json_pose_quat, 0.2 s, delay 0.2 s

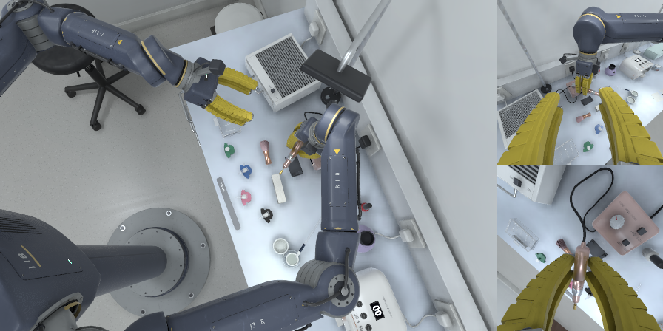R 653 -266 134, -7 24 -97, 6 -97 -25, 19. L 604 -123 327, 37 -78 -51, -87 -49 11, 64. Camera 337 -323 1103, 18 14 -97, 61 -79 0
{"right": {"position": [0.653, -0.266, 0.134], "rotation": [0.124, -0.991, -0.033, 0.029], "gripper": 0.019}, "left": {"position": [0.604, -0.123, 0.327], "rotation": [0.289, 0.763, -0.417, 0.402], "gripper": 0.064}}

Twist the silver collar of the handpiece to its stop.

{"right": {"position": [0.659, -0.260, 0.140], "rotation": [0.189, -0.975, 0.105, 0.058], "gripper": 0.013}, "left": {"position": [0.613, -0.128, 0.311], "rotation": [0.283, 0.771, -0.418, 0.388], "gripper": 0.061}}
